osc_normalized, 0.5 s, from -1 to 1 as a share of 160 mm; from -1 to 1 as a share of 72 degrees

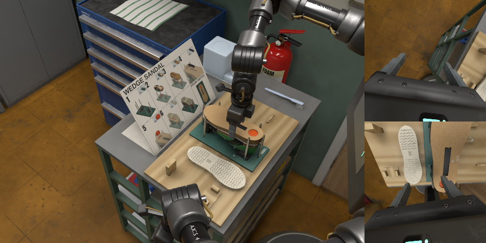R 441 -146 213, -1 1 -100, -20 -98 -1, 77. L 580 271 167, 39 -4 -92, -11 -99 0, 98. Base. Camera 390 642 1096, 20 -64 -74, -96 -30 0

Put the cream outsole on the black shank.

[0.289, 0.246, -0.440, 0.010, 0.062, -0.097, -0.71, 0.000, 0.000, 0.000, 0.000, 0.000, 0.000, -0.78, 0.000, 0.000, 0.000]
